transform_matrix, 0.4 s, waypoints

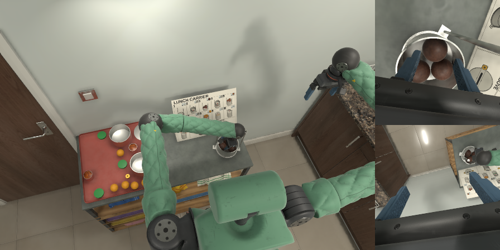R 473 -510 694, 0 0 -100, 0 100 0, 110. L 609 -219 91, 16 16 -97, 99 2 17, 60. Base. Camera -71 227 1611, 49 -14 -86, -23 -97 3
right matrix: -1.000 0.000 0.001 0.473 0.000 1.000 0.001 -0.510 -0.001 0.001 -1.000 0.694; gripper: 0.110
left matrix: -0.047 0.985 0.164 0.609 0.987 0.021 0.156 -0.219 0.151 0.169 -0.974 0.091; gripper: 0.060
base: 0.000 0.000 0.000

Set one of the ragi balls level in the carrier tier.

left matrix: -0.046 0.985 0.169 0.611 0.989 0.021 0.149 -0.215 0.143 0.174 -0.974 0.044
